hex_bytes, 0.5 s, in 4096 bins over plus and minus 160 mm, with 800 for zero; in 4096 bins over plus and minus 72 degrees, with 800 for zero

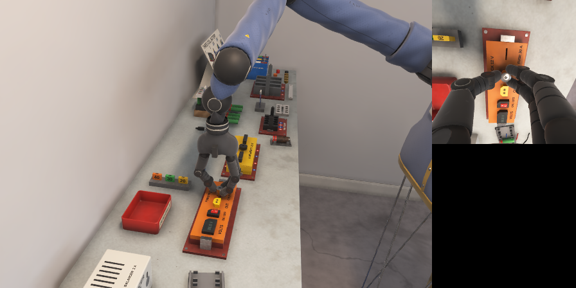R 30 603 873, 6 100 -1, 98 -6 -18, 8, tips 0 -16 176, 15 13 177, -15 16 178. Base. Camera 670, 2 47 88, 100 -4 0

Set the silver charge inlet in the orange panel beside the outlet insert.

8017F684B800800800FFF8007A382880084381B80085B827800800800
